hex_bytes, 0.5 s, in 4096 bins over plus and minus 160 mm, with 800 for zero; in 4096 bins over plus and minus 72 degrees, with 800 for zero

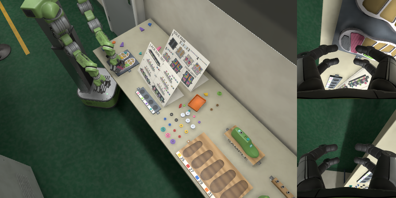R -474 1526 933, 15 98 -13, 63 0 77, 37, tips 18 -27 131, 18 26 131, -18 26 131, -18 -26 131. L -371 1547 1139, 16 98 -11, 57 0 82, 37, tips 18 27 130, 18 -27 130, -18 -26 130, -18 26 131. Base. Camera 1593, -7 88 48, 100 8 0

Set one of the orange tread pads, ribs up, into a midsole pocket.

8058007FB800800800B5A800800800800800800800800800800800800B2CACC6BD87A7F8A1EAC38007DE7FE80082C7F7800800800800800800800800800
